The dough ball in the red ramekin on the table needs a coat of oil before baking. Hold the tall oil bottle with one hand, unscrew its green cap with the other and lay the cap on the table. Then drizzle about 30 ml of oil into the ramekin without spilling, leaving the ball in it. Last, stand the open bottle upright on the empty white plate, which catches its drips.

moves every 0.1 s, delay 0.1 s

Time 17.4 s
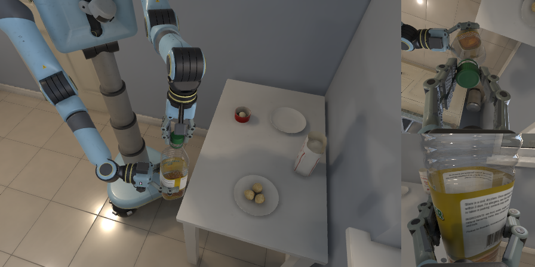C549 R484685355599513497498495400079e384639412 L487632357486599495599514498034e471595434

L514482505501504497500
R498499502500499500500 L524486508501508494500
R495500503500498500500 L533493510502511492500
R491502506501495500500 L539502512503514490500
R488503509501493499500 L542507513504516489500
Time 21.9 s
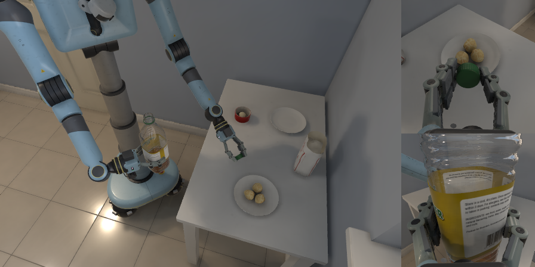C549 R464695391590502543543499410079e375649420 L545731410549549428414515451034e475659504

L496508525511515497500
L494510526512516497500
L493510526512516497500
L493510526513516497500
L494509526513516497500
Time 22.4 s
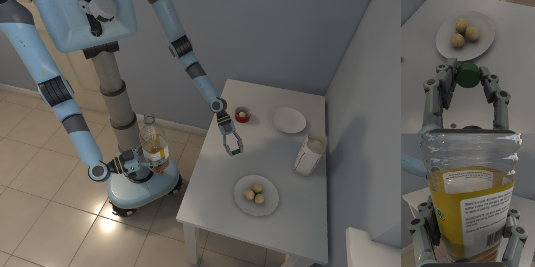C549 R464696391590501543543499410079e375649420 L542737422534562429406526478034e478659515

L494509526514516497500
L494510527514515497500
L494510527514515497500
L495509527514515497500
L495509527515514497500
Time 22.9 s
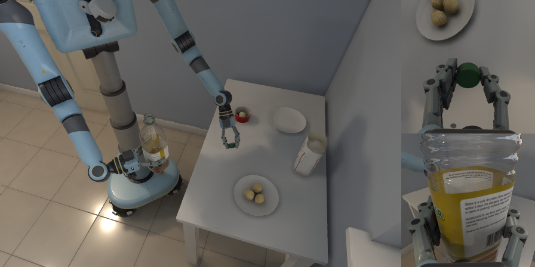C549 R464695391590501543543499410079e375649420 L539742435519577439406533511034e481658522

L496509526515514496500
L496509526514514496500
L497509525514515497500
L498509526514515497500
L499509525514515497500
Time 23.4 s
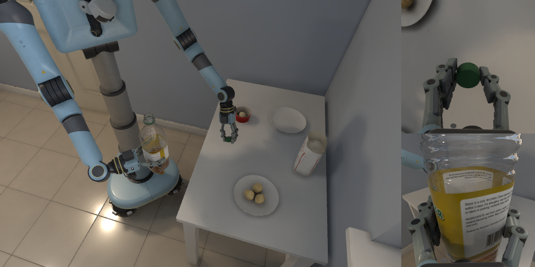C549 R464695391590501543543499410079e375649420 L537747448511589456415532542034e483657524

L498509526514515498500
L498509525514515498500
L499508524514515499500
L499508524514516499500
L499507523514516500500
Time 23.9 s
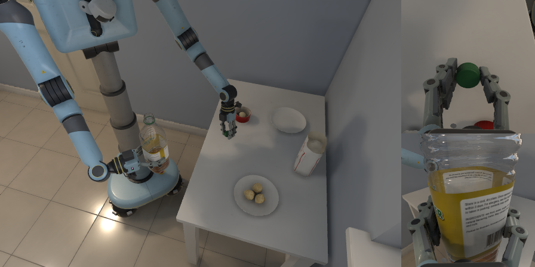C549 R464695391590501543543499410079e375649420 L537752461505597476431521569034e484656523

L498507524514516501500
L498508522512514502500
L499510519511513502500
L499515514508510501500
L499517509505506500500
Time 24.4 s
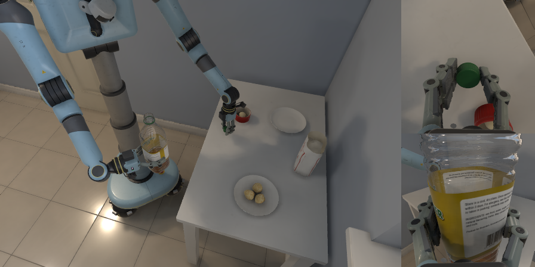C549 R464695391590501543543499410079e375649420 L536756471500600497451503587034e486656517

L499516505502503500500
L500511502501501500500
L500505500
hold
hold
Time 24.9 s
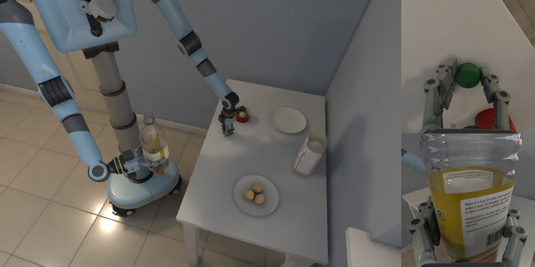C549 R464696391590501543543499410079e375649420 L536763473500600500454500589034e487655512

hold
L499500500
L500502500
L499505500
L500506500
